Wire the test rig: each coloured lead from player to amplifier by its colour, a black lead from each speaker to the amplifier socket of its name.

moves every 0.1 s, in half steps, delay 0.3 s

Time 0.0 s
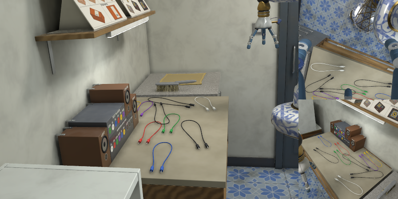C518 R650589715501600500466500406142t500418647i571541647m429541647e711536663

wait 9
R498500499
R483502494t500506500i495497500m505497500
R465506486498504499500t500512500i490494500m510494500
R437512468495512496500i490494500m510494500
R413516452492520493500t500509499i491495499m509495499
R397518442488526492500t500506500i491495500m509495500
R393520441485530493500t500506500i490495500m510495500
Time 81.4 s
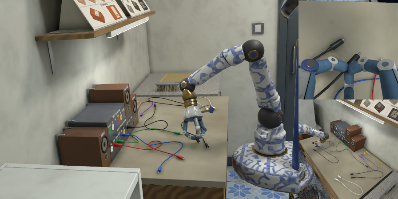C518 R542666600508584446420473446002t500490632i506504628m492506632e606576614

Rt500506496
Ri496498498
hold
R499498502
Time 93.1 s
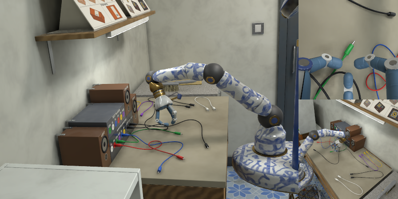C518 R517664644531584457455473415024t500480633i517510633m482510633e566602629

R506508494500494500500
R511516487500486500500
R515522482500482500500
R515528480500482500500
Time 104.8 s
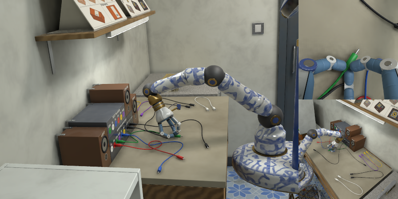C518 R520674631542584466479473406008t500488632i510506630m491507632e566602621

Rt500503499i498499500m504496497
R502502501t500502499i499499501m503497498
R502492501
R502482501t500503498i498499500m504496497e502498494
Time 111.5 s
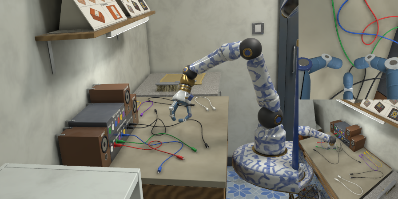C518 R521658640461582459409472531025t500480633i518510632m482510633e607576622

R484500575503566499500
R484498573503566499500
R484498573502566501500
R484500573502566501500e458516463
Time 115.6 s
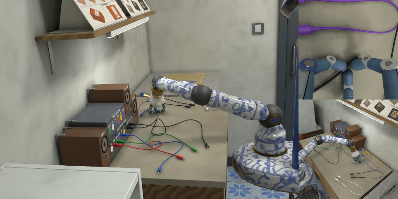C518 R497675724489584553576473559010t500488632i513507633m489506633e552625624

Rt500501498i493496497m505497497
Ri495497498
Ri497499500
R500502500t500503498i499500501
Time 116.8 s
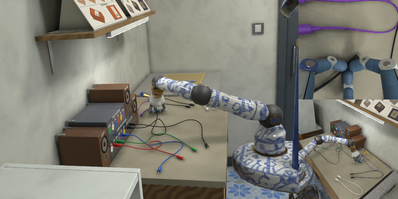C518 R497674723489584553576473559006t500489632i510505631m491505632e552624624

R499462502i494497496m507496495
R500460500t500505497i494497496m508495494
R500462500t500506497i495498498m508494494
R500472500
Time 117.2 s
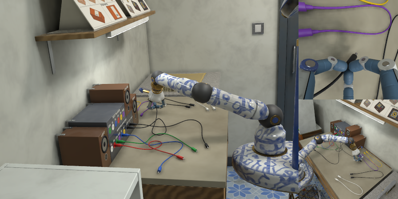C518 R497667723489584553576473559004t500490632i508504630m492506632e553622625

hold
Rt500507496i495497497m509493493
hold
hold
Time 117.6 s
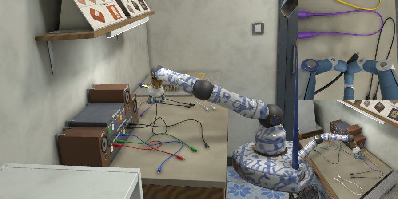C518 R497660723489584553576473559001t500490632i506503629m492506633e554619627

R509492499
R518482496
R525472494
R528468492
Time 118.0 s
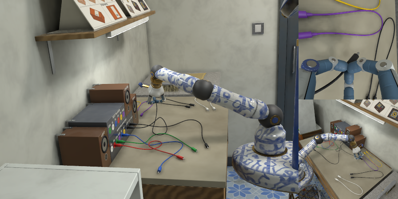C518 R497660723489584553576473559001t500491633i506503630m492506633e555619627

R525472496
R518482497
R509492499
hold
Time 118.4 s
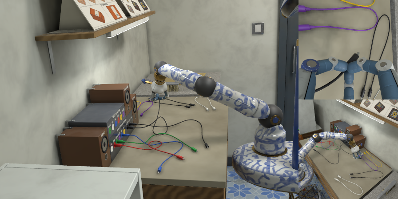C518 R503655722488584553576473559001t500491633i505503630m492506633e557615624

hold
hold
B500503500
B498513500
B497525500
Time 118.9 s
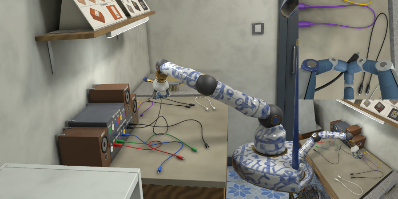C518 R504653722489584553576473559001t500491633i505503630m492506633e558613623

B496532500
B497532500
B497525500
B498513500
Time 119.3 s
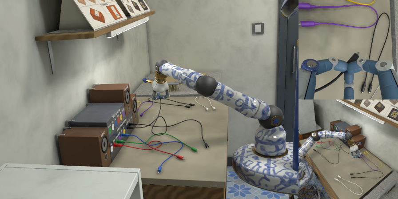C518 R503653717489584553576473559001t500491633i505503630m492506633e557613618

hold
hold
hold
hold
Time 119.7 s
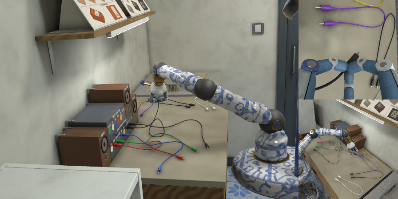C518 R501653706489584554576473559001t500491633i505503630m492506633e554613607

hold
R497500482
R494500460500498500500
R489498427502492501500
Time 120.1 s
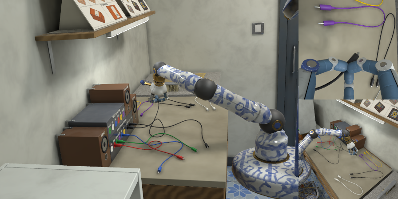C518 R501653707489584553576473559001t500491633i505503630m492506633e554613607

R487500401502488501500
R485500381501484503500
R483500374501480503500t500507495i494497496m511492492e539486403
R483500374501478503500t500508494i493496495m512492491e543490409
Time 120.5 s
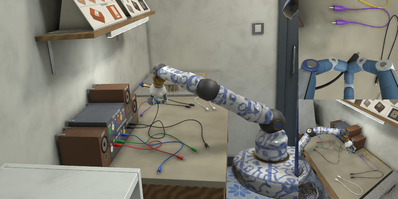C518 R499653696486583554574473561001t500491633i505503630m492506633e556611600

R481502374499478502500t500509493i492496494m513491489e546490418
R482500378499476502500t500510493i491495493e549488428
R482500376501474503500t500509494i492496495m512491490
R482500376501474503500
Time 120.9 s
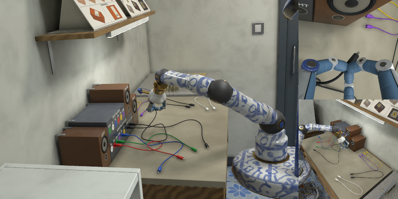C518 R495653669476582552565474572001t500491633i506503630m493506633e564608579

R482502376501474504500t500508495i494497496m510492491
R482500378499472504500m510493492
R482500378499472504500
R482500376499472504500i494497496e549500461
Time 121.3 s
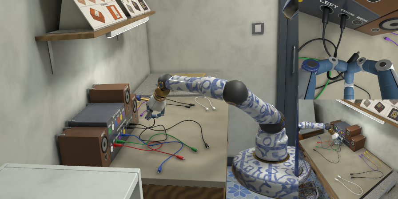C518 R491653642465581547550474582001t500491633i505503630m493506634e576606564

R482502376499472504500e544504464
R482502378499472504500
R481500380499474504500
R482500378499474504500m511492491
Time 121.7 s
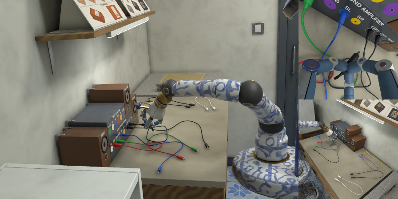C518 R487654615453580538533476591001t500491633i505503630m493506634e587605555

R480500375499474504500
R475500378499474504500
R465502383499476504500e496522486
R444502395497478503500t500509494i492496495m512491490e468530494
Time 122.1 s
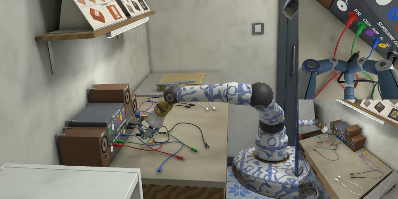C518 R482654588444578528515477596001t500491633i505503630m493506634e595605549

R425504414497482503500t500510493i491495494m513490489
R419518452497484503500i491495493m514490488
R429532487497488503500t500511492i490495492
R452532505
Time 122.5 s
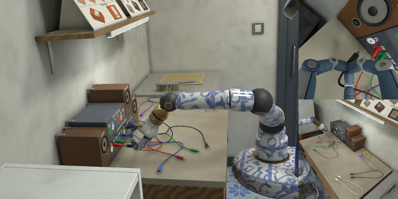C518 R473654564439577518500477597001t500491633i505503630m493506634e594610546

R475524506
R490512505499498502500
hold
hold
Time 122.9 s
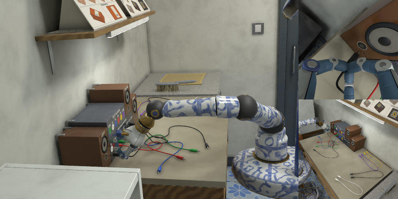C518 R460660560437577513494478597000t500491633i505503630m493506634e581616550

hold
R493500502499498502500
R488500504
R487502506499498502500
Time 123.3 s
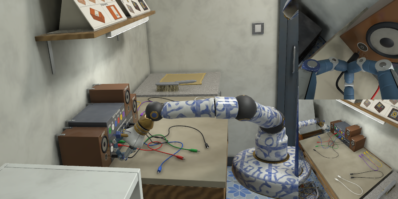C518 R459661560437576513493478597000t500491633i505503630m493506634e580617550

R488504504
R490504505500498500500
R492506506
R494504506
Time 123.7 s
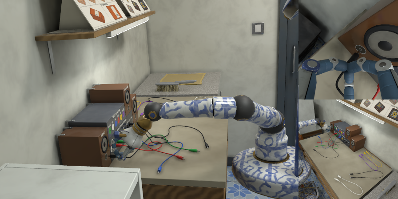C518 R457661561436576512492478597000t500491633i505503630m493506634e579617551

R494504504
R494504504
R495502503
R493498502
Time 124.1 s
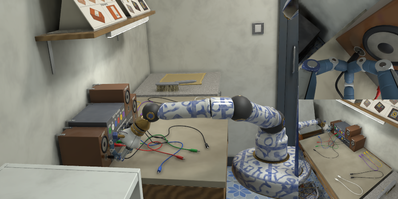C518 R455663562436576511491478597000t500491633i505503630m493506634e577618552

R491498503
hold
hold
hold
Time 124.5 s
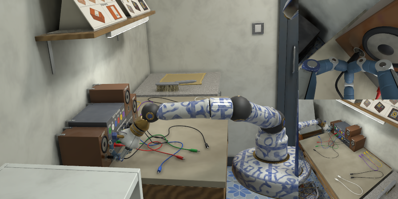C518 R454663562436576511491478597000t500491633i505503630m493506634e576618553

R493500502t500517487i484491485m521486479
R492500504t500523479i476486473m528482465
R490502505t500524477i475486471m529481463
R485502506m530481462
R483502507
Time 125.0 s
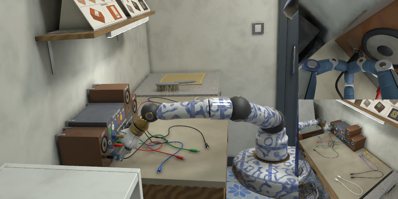C518 R454663562436576511491478597000t500491633i505503630m493506634e576618553

R480504510
R480504508
R482504509
hold
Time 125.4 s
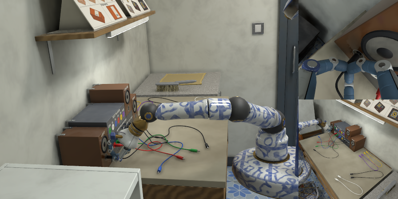C518 R453663562436576511491478597000t500491633i504503630m492506634e575619554

R483504507
R490502505
R496500505
R501500504
R503498503t500524477
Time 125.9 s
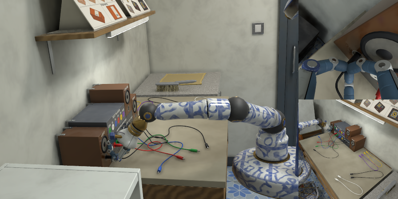C518 R453663563436576511491478597000t500491633i504503629m492506634e574619554

R503498503
hold
hold
Rt500524477m529480461
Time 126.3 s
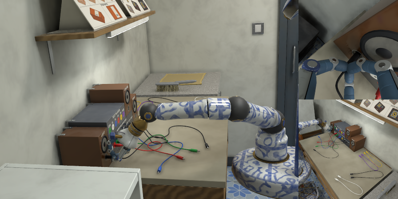C518 R453663563436576511491478597000t500491633i504503630m493507634e575618554

hold
Rt500522480i478487474m527481465
Rt500510490i490493488m514488482
Rt500494499i506503500m497499495
Rt500488501i513507502m489503498
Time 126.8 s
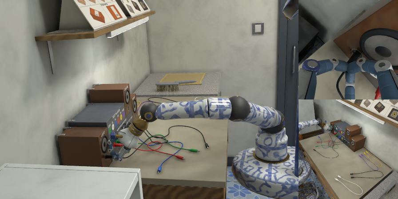C518 R453663563436576511491478597000t500492633i505503630m494508635e575618554

hold
Rt500493501m491503502
hold
Rm498500500
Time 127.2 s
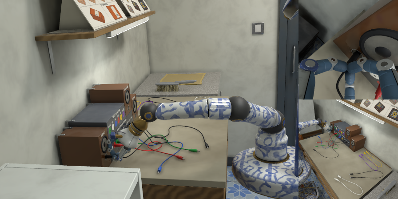C518 R453663563436576511491478597006t500488632i508504629m492507631e575618554

R502500501
R504500499
R509496497
R516492497
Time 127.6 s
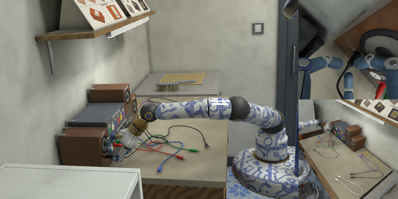C518 R453663563436576511491478597024t500480633i517510632m483510633e575618554

R523484495
R527476494e525488487
R527470494
R523470495
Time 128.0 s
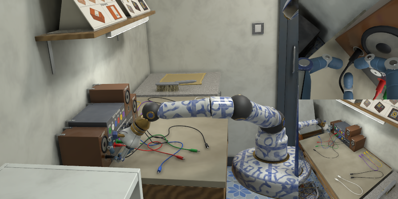C518 R456662562436576511491478597024t500480633i518510632m483510633e577617553

R515478499
R507488498
R502496501
hold
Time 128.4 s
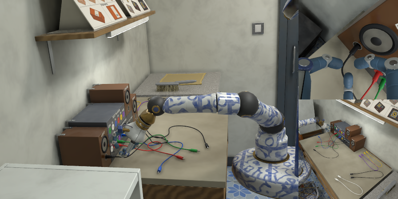C518 R461656561435576511491478597024t500480633i518510632m483510633e582614551

hold
R500500500 B501496500
B502484500
B504469500
B504461500
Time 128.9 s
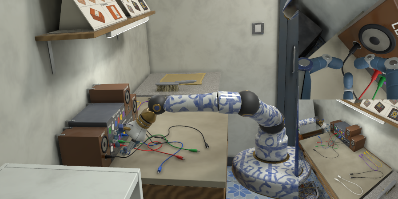C518 R462655561436576511491478597024t500480633i518510632m483510633e583613551

B504466500
B503479500
hold
hold
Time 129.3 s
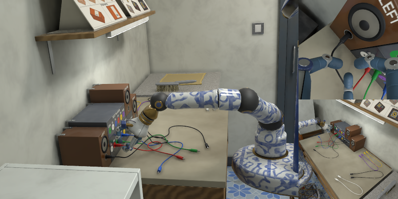C518 R464655572436576511492478597024t500480633i518510632m483510633e586613562

hold
hold
hold
hold
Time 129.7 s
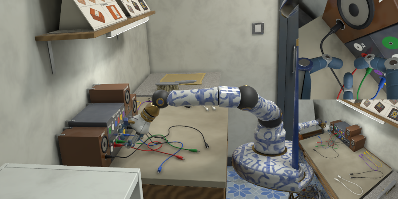C518 R465655577436576511491478597024t500480633i518510632m483510633e587613567

R512498515
R525496534500496500500
R544494563501488498500
R561496588501478496500
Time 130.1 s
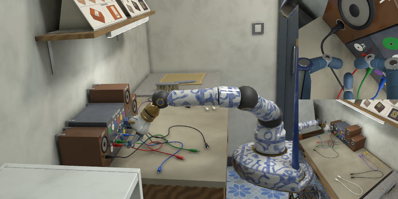C518 R465655577436576511491478597024t500480633i518510632m483510633e587613567

R571500602502472494500e549404573
R575504603502468494500e543408592
R576504606504466493500
R576502608504462493500
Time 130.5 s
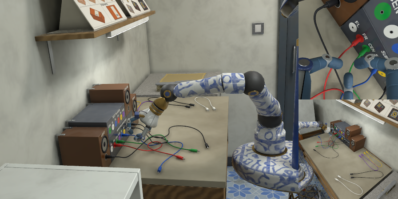C518 R476654592435576503480478595024t500480633i518510632m483510633e594600573

R575504605504458493500
R574502607504458493500e521464600
R575502609504456493500e512480578
R573502609504454493500e497492560
